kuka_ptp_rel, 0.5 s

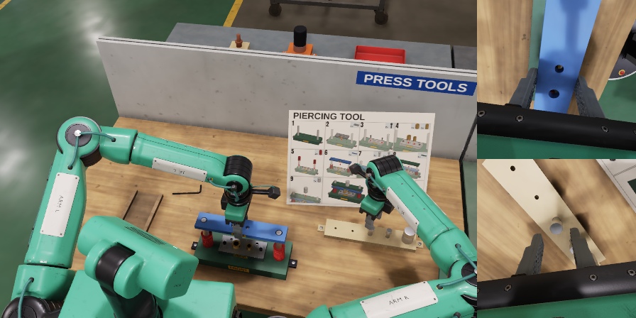R joints 112 72 -117 99 -84 83 -30, 552 -486 83, 1 0 -100, 83 -56 0, 36. L joints 115 1 -105 98 -66 74 -6, 454 -123 147, 0 1 -100, -99 12 1, 50. Torso joints 590. Base. Camera -319 -281 1231, 68 13 -72, 13 -99 -6

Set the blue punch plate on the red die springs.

L: PTP_REL {A1 -2.28, A2 -0.71, A3 -2.09, A4 0.62, A5 -2.63, A6 -2.40, A7 1.14}
L: GRIP(39.8)
